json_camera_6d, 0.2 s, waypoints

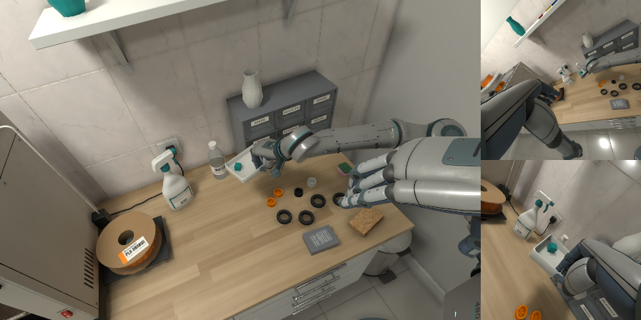R 65 24 826, 0 58 81, -73 -56 40, 0, tips 15 41 121, 20 55 121, 4 55 122, -13 53 119, -27 53 107. L 184 58 279, 12 67 73, 72 45 -53, 93, tips 15 10 122, 21 -103 119, 4 -105 123, -13 -106 119, -28 -102 98. Camera 861, -12 -67 -73
{"right": {"position": [0.065, 0.024, 0.826], "rotation": [-0.682, 0.594, -0.426, -0.731, -0.556, 0.396], "gripper": 0.000, "thumb": [0.015, 0.041, 0.121], "index": [0.020, 0.055, 0.121], "middle": [0.004, 0.055, 0.122], "ring": [-0.013, 0.053, 0.119], "little": [-0.027, 0.053, 0.107]}, "left": {"position": [0.184, 0.058, 0.279], "rotation": [0.682, -0.590, 0.431, 0.721, 0.449, -0.527], "gripper": 0.093, "thumb": [0.015, 0.010, 0.122], "index": [0.021, -0.103, 0.119], "middle": [0.004, -0.105, 0.123], "ring": [-0.013, -0.106, 0.119], "little": [-0.028, -0.102, 0.098]}}

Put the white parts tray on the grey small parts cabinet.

{"right": {"position": [0.103, -0.013, 0.817], "rotation": [-0.725, 0.569, -0.389, -0.689, -0.589, 0.423], "gripper": 0.000, "thumb": [0.016, 0.055, 0.115], "index": [0.020, 0.045, 0.118], "middle": [0.004, 0.052, 0.120], "ring": [-0.012, 0.052, 0.118], "little": [-0.027, 0.053, 0.107]}, "left": {"position": [0.184, 0.058, 0.279], "rotation": [0.682, -0.590, 0.432, 0.722, 0.449, -0.527], "gripper": 0.093, "thumb": [0.015, 0.010, 0.122], "index": [0.021, -0.103, 0.119], "middle": [0.004, -0.105, 0.123], "ring": [-0.013, -0.106, 0.119], "little": [-0.028, -0.102, 0.098]}}
